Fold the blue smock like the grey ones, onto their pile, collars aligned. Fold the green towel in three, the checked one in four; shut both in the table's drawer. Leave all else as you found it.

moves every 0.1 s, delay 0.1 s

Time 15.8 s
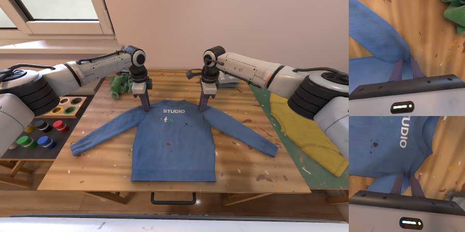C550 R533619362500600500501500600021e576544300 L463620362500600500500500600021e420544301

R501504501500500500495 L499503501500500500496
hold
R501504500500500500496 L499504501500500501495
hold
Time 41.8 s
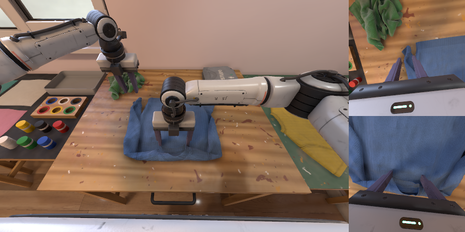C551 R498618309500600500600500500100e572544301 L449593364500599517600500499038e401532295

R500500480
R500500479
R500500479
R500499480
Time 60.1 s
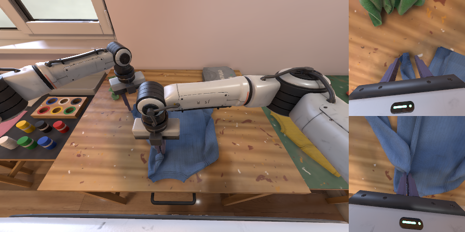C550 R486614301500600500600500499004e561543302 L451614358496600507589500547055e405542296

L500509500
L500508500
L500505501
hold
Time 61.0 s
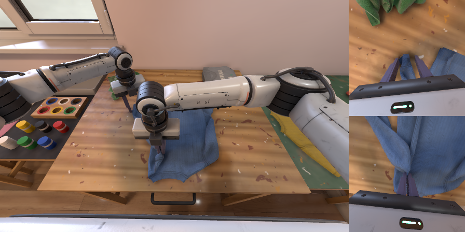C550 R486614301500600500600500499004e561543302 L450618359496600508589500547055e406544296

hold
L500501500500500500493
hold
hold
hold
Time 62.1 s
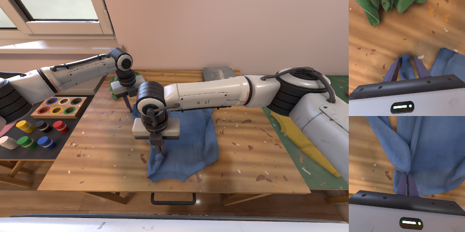C551 R486614301500600500600500499004e561543302 L451618359496600507589500547048e406545296

L500501500
hold
L500501500500500500492
L500501500
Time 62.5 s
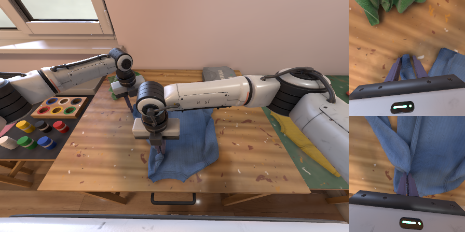C551 R486614301500600500600500499004e561543302 L450619359496600507589500547040e406545296

hold
L500501500
L500501500500500500492
hold
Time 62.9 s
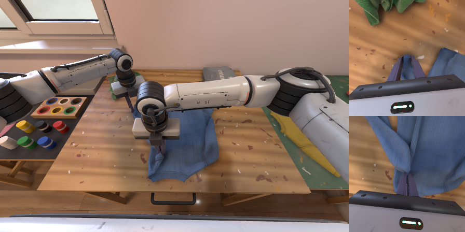C551 R486614301500600500600500499004e561543302 L450619359496600507589500547024e406545296

L500501500
hold
L500501500
L500502500
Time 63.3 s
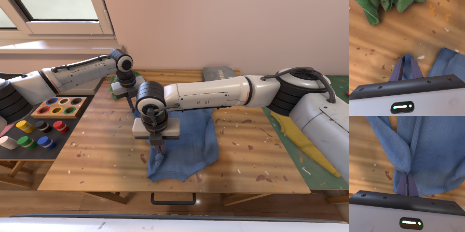C551 R486614301500600500600500499004e561543302 L450619359496600507589500547024e406545296

hold
hold
L500502500
hold
hold
hold
hold
hold
hold
hold
L500503500
hold
L500502500
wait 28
L500503500
hold
L500502500
L500502500500500500490
L500502500500500500490
L500502500500500500490
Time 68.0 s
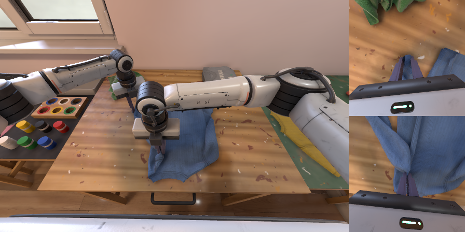C550 R486614301500600500600500499004e561543302 L450620359496600507588500547024e406545296

hold
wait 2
L500503500500500500494
hold
L500502500
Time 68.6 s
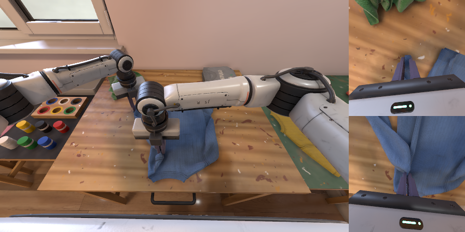C550 R486614301500600500600500499004e561543302 L450620359496600507588500547014e406545296

L500502500500500499504
L500502500500500499506
hold
L500502500500500500495
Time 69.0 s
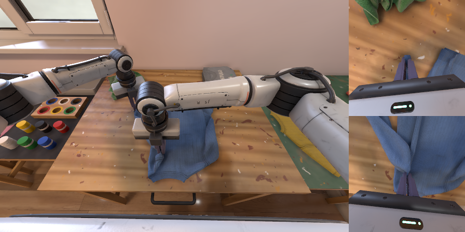C550 R486614301500600500600500499004e561543302 L450620359496600507588500547007e406545296

hold
hold
L501503500
hold
L500502500
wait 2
L501498500
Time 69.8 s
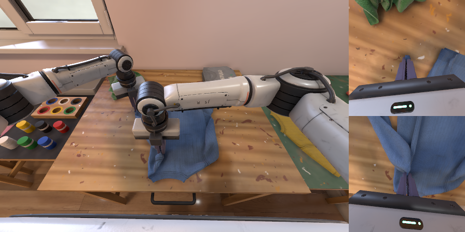C550 R486614301500600500600500499004e561543302 L450620359496600507588500547003e406545296

L502495500
L503489500
L503484500
L505481500
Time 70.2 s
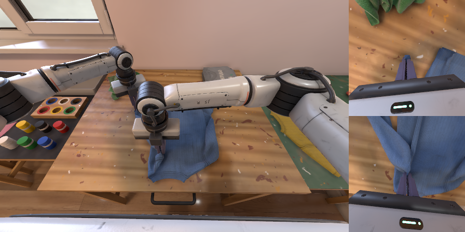C551 R486614301500600500600500499004e561543302 L451616359496600507588500547003e406544296

L508479500500501500500
L513481503501505500500
L517485506502508500500
L521487508503510500500
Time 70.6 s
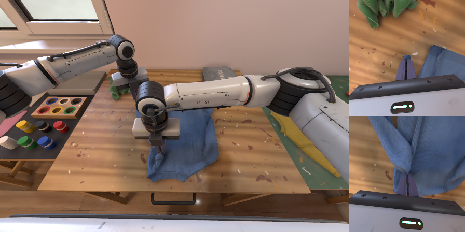C550 R486614301500600500600500499004e561543302 L457607360497600509591499541003e409540298

L523488509503511499500
L523490509503511499500
L523492508503511499500
L524496507504511500500
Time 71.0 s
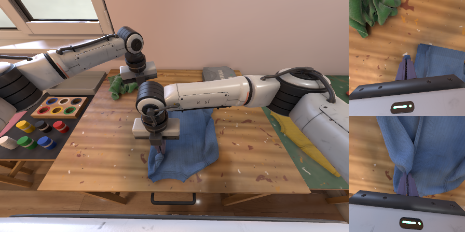C550 R486614301500600500600500499004e561543302 L466603364499599513596497527003e414539300

L525500507505510501500
L525503507505510502500e516497504
L525505506505510502500
L525506505505510502500
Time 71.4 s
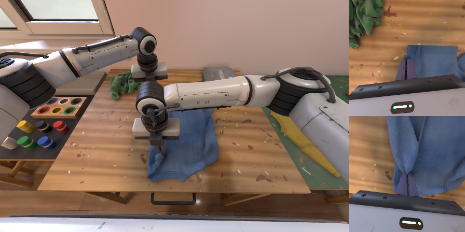C551 R486614301500600500600500499004e561543302 L476603367500598520599498511003e421538302

L523509504504510502500
L518513505503507501500
L512517505
L508517504501501500500
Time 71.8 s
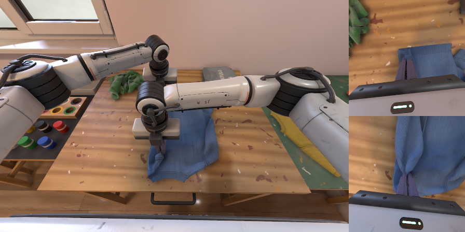C550 R486614301500600500600500499004e561543302 L485608369500597525600500500003e428540303

L505516502
L503513502
L502509502
L501505501
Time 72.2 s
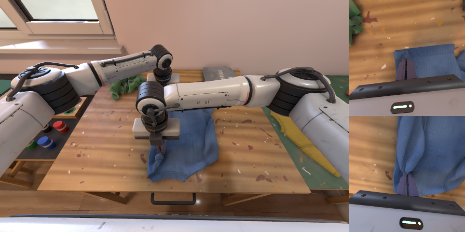C550 R486614301500600500600500499004e561543302 L487614370500597525600500499003e431543303

hold
hold
hold
R501500500500500500510 L500499500499500500510
R502500500 L501499500499500500509
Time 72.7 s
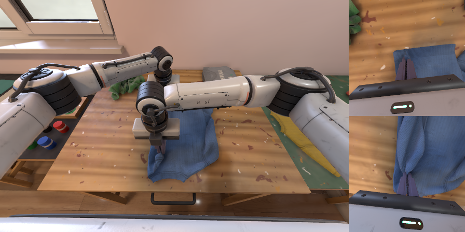C551 R486614301500600500600500499004e561543302 L488615370500597525600500499003e432544303

R503500500
R504499500500500500513 L501499500501500500520
R505499500
R506498501500500500510 L501498500500500500518
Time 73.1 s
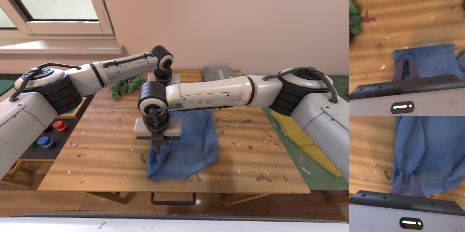C551 R487614301500600500600500499027e562543302 L488615370500597525600500499013e432544303

R506494501 L501494500
R505487500 L501488500500500500522
R504477500 L500479499
R505470500 L499473498499500500503
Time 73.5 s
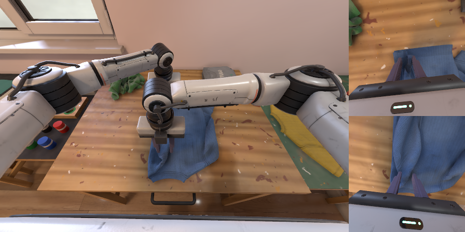C551 R490611301500600500600500499037e565541302 L488612370500597525600500499034e432543303

R512472503 L494474495
R521480507500500500503 L488481491498500500500
R528488510 L483487488497500500500e481491498
R532493512 L480491487496500500504e479491497
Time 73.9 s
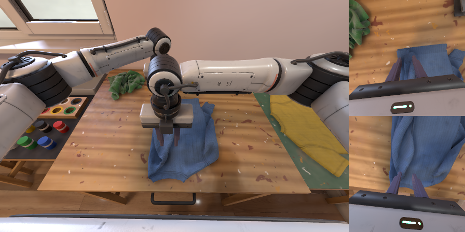C550 R495600302500600500600500499037e570535302 L486602368500597524600500499037e428538303

R535494513 L478493485496500500500e478496496
R535495513 L478494485496500500500e478499495
R535495513 L479493485496500500500e480497495
R535496513500500500497 L479493485496500500504e481496495
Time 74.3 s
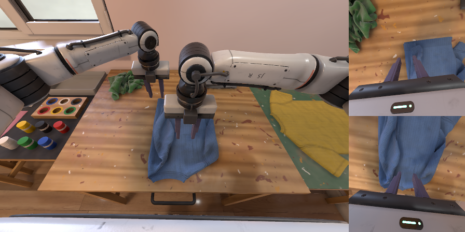C551 R510597308500600500600500499040e585534298 L476599361500598519600500499041e418536301

R535494513 L479492486496500500500
R535494512 L479493486496500500500
R535494513 L478493485496500501500
R534495514 L479493485496500501503
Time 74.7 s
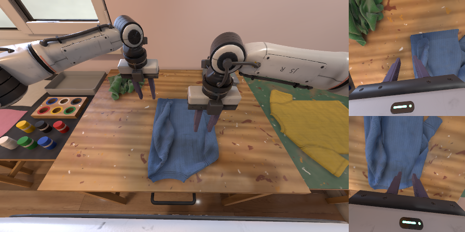C550 R527594314499600500600501500037e600533290 L466595354501599513600500499045e407534297

R530497517501500499500 L482494483496500500500
R524498522502500499500 L486496482497500500500
R515500530503500500500 L492498479497500500500
R508502536505500500500 L498499476497500500500
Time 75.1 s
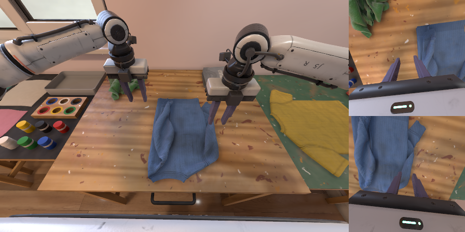C550 R538593321500600501600500500037e605533287 L459592348500600509600500499048e401534295

R505503539506500499500 L500500475
R504503539506500499500 L500500475497500500500
R504504538505500500500 L499500475
R504504539505500500500 L500500475497500500500e491499495
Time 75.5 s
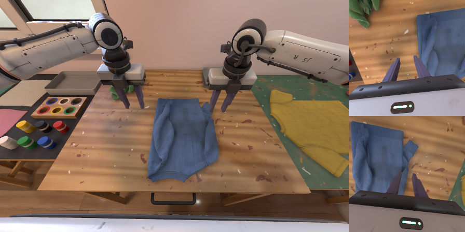C550 R541594338500600509600500500037e603533289 L459592337500600505600500499048e397534292

R504503539506500500500 L500500474e492498495
R504502538506500500500 L500500475497500500500e493499496
R504502534506500500500 L499500478e494500496
R503502528505500500500 L500500482498500500500e495500497
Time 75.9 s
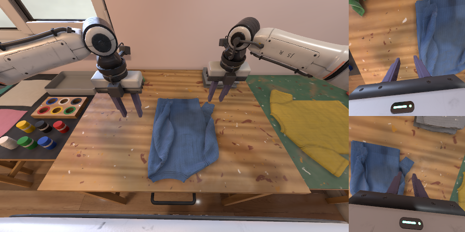C550 R543595354500599515600500500037e597534292 L459592326500600502600500499048e393534289

R502502521504500500500 L500500487
R502501515 L500500491499500500500
R501500508 L500500495
L500500498499500500500
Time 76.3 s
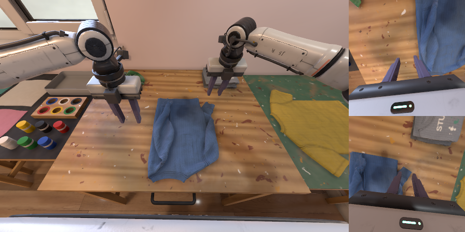C550 R544596364500598520600500500037e594535294 L459592320500600500600500499048e391534288

hold
hold
R499500501501500500500 L505501499
R497501501501500500497 L511501497
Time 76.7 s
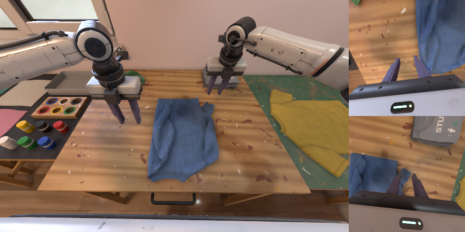C550 R544596365500598521600500500037e594535294 L459592319500600500600500499048e391534288

R496502501501500500500 L518501494
R494503502501500500500 L523502492
R493503503502500500500 L530503491
R492504503 L534503489
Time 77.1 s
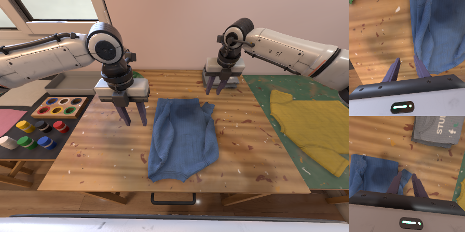C550 R542597366500597523600500500034e592535295 L467593316500600500600500499048e398535293

R491504503502500500500 L537503488
R491504504503500500500 L538503488e532498515
R491504504 L539503488e533497514
R491504504502500500497 L538503488
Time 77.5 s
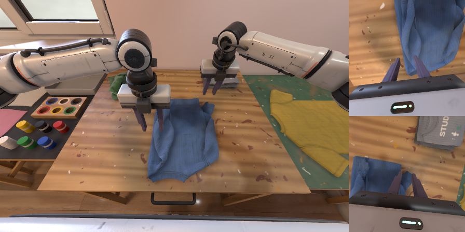C550 R539598367500597526600500500034e591536296 L482594312500600500600500499048e409534298

R490503504503500500500 L538503488
R491504504 L539503487
R491504504502501500500 L539503487
R491504504503500500500 L538504489
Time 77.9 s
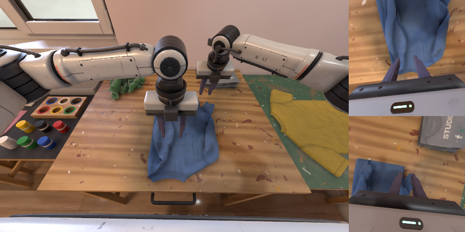C550 R535600369500596529600500500031e588537297 L499595307500600499600500499048e424534303

R491507504 L538507491
R492510504501500500500 L538510492
R492513504 L537513493
R492514504 L537514495501500500500
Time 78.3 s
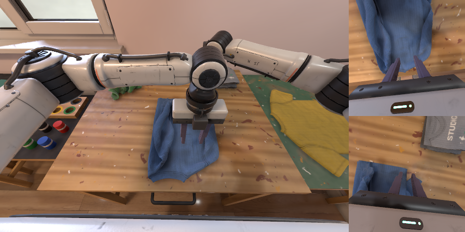C550 R531603371500595531600500499031e585538298 L516598302500600499600500499048e441536304

R493515504 L535515496e534502495
R494516504 L531517497
R496518504 L520519498
R497518503 L511521499
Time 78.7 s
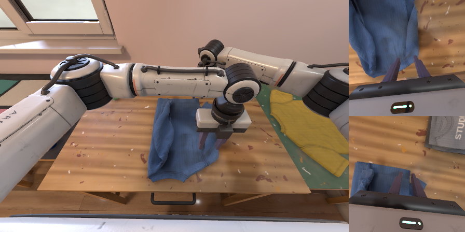C550 R527611373500595531600500499031e580543299 L532606300499600500600501499048e458540301

R499514503 L504518500
R500511502 L502513499
R500506501 L500507500
hold
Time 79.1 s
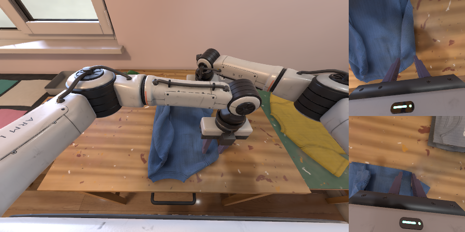C551 R527616374500595531600500499031e579545299 L534613300499600500600501499048e459542301

hold
hold
R500501500 L500503500
R499505501 L500507501
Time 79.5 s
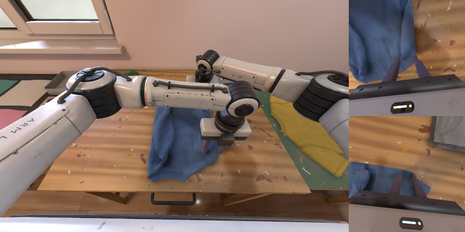C550 R527617374500595531600500499031e579545299 L534613300500600500600500499048e459543301

R498508501 L500509501
R497508501 L500507501
R499507501500500500497 L499504501
R500507501
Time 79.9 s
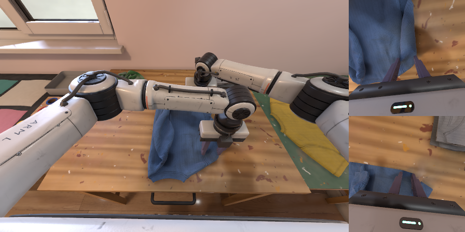C550 R526619374500595532600500499031e578546299 L534617300500600500600500499048e459545301

R500506500
R500506500499500499496
L500502500
R502505499500500499503
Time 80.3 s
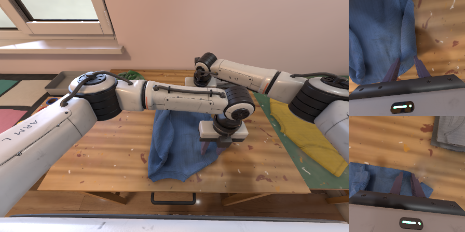C550 R526619375500595531600500499027e577546300 L533617301500600500600500499048e458545301

L501502501
hold
L500501500
L500502500
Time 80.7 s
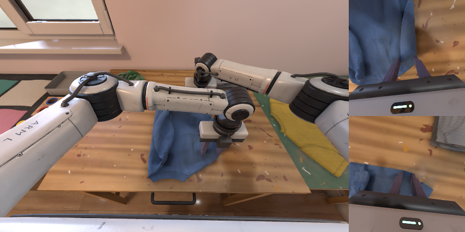C550 R526619375500595532600500500030e578546299 L533617301500600500600500499048e459545301

R501505499499501500497 L499502501500500500495
R500505499 L498502501
R499505499499500499494 L498501500500500500490
L498501500
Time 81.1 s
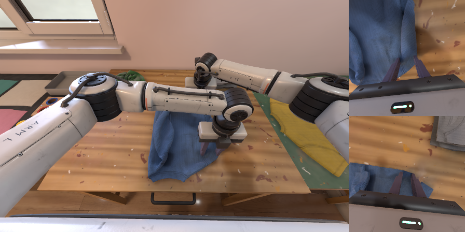C550 R526619375500595532600500499030e578546299 L533618301500600500600500499048e458545301

R498505499500500500490 L497502501499500500493
L497502501
R500505499499500499497 L498502500500500500495
R499505500 L498502500
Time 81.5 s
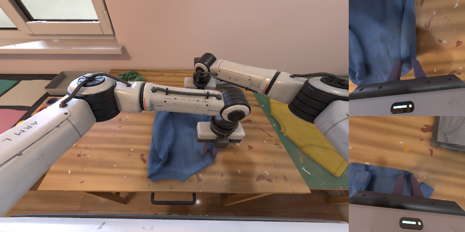C550 R525619375500595532600501499017e577546299 L532619301500600500600500499028e457546301

R499505499499500500497 L497502501500500500495
R499505499 L497502501
R499505499500500500497 L498502500500500500496
R498505499 L498501500
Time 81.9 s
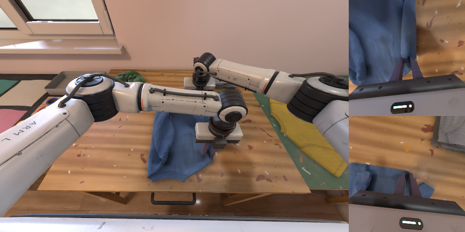C550 R524619375500595532600501499011e576546300 L531619301500600500600500499019e456546301

R499505499499500499497 L497501500500500500495
R498505500 L497502501
L497503501500500500495
R498505499
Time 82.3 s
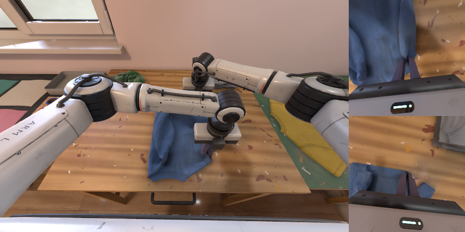C550 R524619375501595532600500499007e575546300 L530620301500600500600500499009e455546301

R498505499500500500497 L497502500499500500497
R498505499 L496503500
R498505499 L496503500
L496503501500500501500
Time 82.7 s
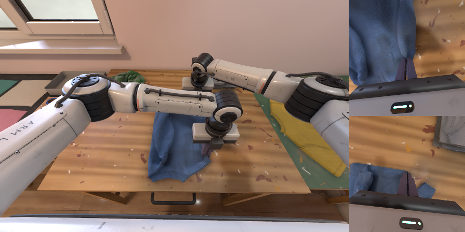C550 R523619375501595532600500499003e575546300 L529620301501600500600499499004e454547302

R498505499
hold
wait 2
R499503499 L498500500
R498501499 L497497500
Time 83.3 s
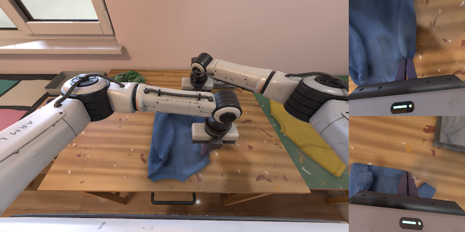C550 R523619375501595532600500499003e575546300 L528620301500600500600500499004e453547302

R498498499 L497493500
R498495499 L497489500
R497492500 L497487500
R497491500 L495486501
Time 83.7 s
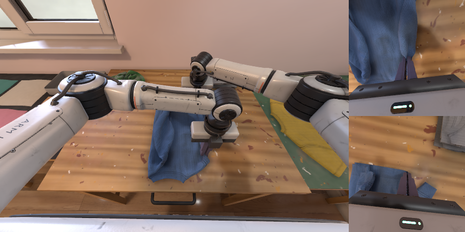C551 R522618374501595532600500499003e575546300 L527617300500600500600500499004e452545302

R495491500 L493486500
R494491500 L491487500
R493492501 L489489500
R493494501 L487490500
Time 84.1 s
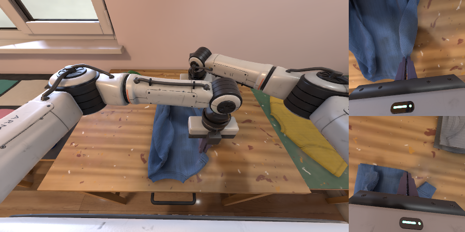C550 R520614374501595532600500499003e573544300 L524611300500600500600500499004e449542303

R492496500 L486492500
R491497500 L485495500
R491499500 L485498500
R492500500 L485500500
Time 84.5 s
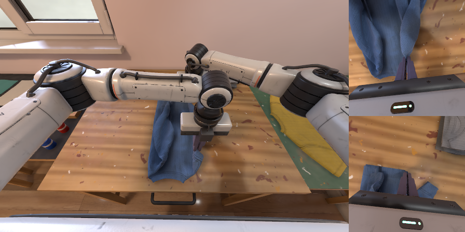C550 R516612374501595532600500499003e570543301 L518607300500600500600500499004e443541303

R491502500 L485503500
R491504500 L485506500
R492506500 L486509500
R492506500 L487510500
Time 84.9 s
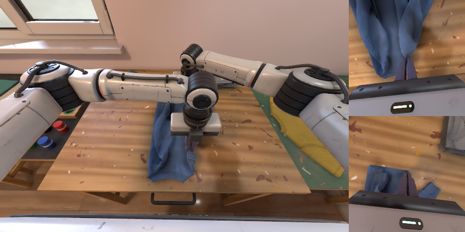C550 R513612374501595532600500499003e567543302 L512608300500600500600500499004e436541304

R493505500 L489510500
R495505500 L492509500
R496504500500499501500 L494507500
R497503500 L496505500
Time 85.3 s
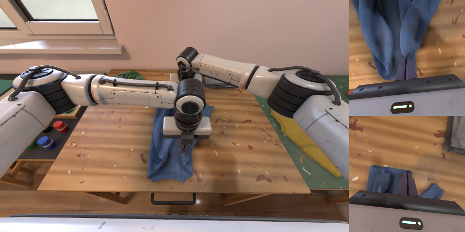C550 R510615374501595531600500499003e564544302 L507613300500600500600500499004e432544303

L498503500
R499501500
hold
R500500500
